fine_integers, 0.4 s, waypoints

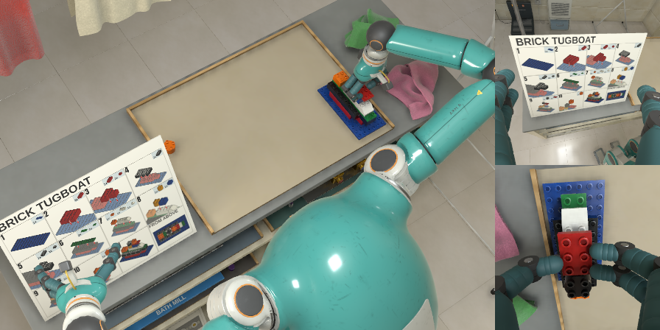R 331 -452 113, 1 0 -100, 16 99 0, 25, tips 0 -23 130, 12 19 131, -12 19 130. L 328 426 380, 73 -37 -58, -38 -92 11, 126, tips 0 75 145, 12 -74 147, -12 -74 147. Base. Camera -225 591 1720, 32 -36 -87, -68 -73 5
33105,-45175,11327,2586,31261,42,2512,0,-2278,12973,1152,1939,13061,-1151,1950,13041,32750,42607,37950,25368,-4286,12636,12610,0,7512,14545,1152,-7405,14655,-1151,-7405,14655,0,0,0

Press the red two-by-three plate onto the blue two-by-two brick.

33183,-45214,10312,2599,31251,50,1045,0,-1733,12717,1151,1500,12869,-1151,1519,12877,32755,42628,37936,25368,-4286,12636,12610,0,7514,14544,1151,-7409,14653,-1152,-7409,14653,6,-13,-1
